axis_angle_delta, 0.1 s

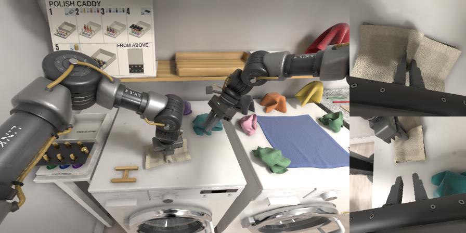R 552 -160 130, -19 49 -85, 97 20 -10, 22. L 517 9 20, 28 5 -96, 20 -98 1, 9. Base. Head -3 41. Camera 133 -5 558, 75 -4 -66, -5 -100 0

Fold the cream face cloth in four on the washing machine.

right position: 0.1 0.0 0.0
left position: 0.0 0.1 0.5; rotation: 0.39 0.86 0.32 0.2; gripper: 0.5
head: 0.1 -0.1
